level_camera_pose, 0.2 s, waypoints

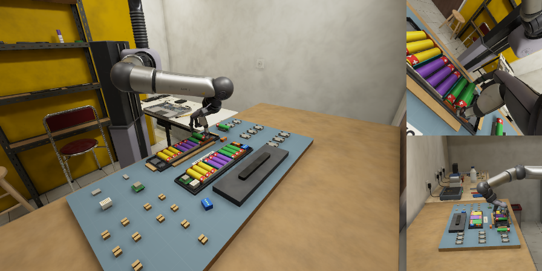R -28 297 624, 0 100 0, -73 0 69, 41, tips 13 2 105, 13 74 106, 5 37 53, -9 36 47. Base. Camera 350, -2 44 90, 100 4 0
R493574406500600500427500569041t500500500i500500500m500500500r500500500 B500500500

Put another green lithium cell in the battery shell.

R493575406500600500427500569026t500511501i500489500
